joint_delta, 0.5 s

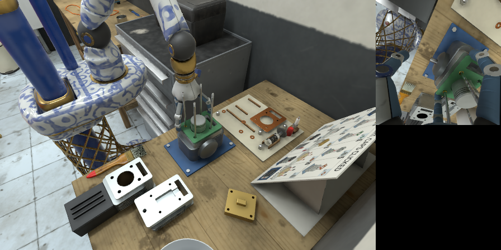R joints 45 29 -30 117 24 38 0, 206 -383 116, 2 -2 -100, -1 -100 2, 130, tips 0 -71 147, 64 36 146, -64 36 146. Torso joints 578. Base. Camera -74 -826 622, 36 58 -73, 82 -56 -4

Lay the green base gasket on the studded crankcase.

R503505504501504494497485t500500500i450493498m548490499 B500500500
